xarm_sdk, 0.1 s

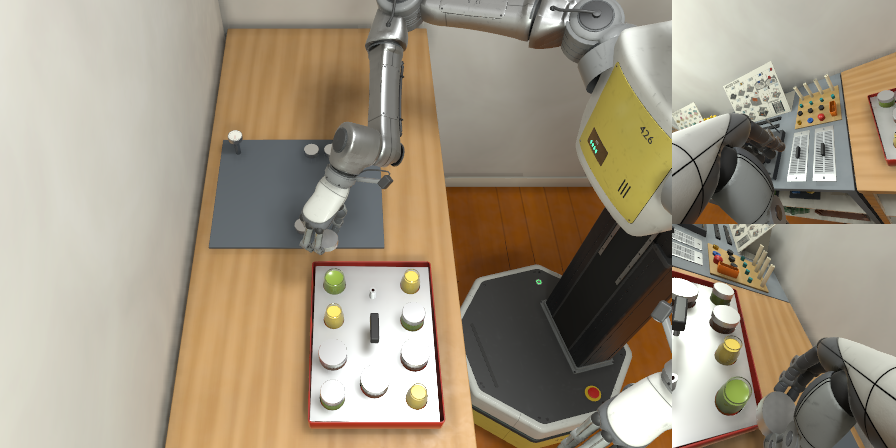R 660 -101 138, -1 0 -100, 83 56 -1, 42, tips 13 19 134, 26 77 136, 7 78 135, -11 47 60. L 384 449 362, 0 0 -100, -95 -30 0, 104, tips 9 10 133, 25 -112 135, 6 -113 135, -11 -113 131. Base. Camera 809 595 1268, -13 -54 -83, -97 24 0
right.set_servo_cartesian([660.0, -101.3, 137.7, -179.5, -0.1, 124.0])
right.set_gripper_position(346)
right.move_thumb(13.4, 19.0, 133.9)
right.move_index(25.9, 77.2, 135.5)
right.move_middle(6.8, 77.8, 135.1)
right.move_ring(-10.6, 46.7, 60.2)
left.set_servo_cartesian([384.2, 449.2, 361.7, 179.9, -0.1, -72.7])
left.set_gripper_position(850)
left.move_thumb(8.8, 9.9, 133.1)
left.move_index(24.9, -112.5, 134.8)
left.move_middle(6.5, -112.6, 135.3)
left.move_ring(-11.4, -113.2, 131.3)
base.move(0.0, 0.0, 0.0)

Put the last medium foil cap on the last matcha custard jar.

right.set_servo_cartesian([658.8, -56.2, 127.7, -180.2, 0.0, 125.0])
right.set_gripper_position(228)
right.move_thumb(13.4, 33.2, 132.0)
right.move_index(24.7, 69.3, 134.5)
right.move_middle(6.9, 71.8, 133.9)
left.set_servo_cartesian([384.1, 449.2, 361.6, 179.8, -0.1, -72.7])
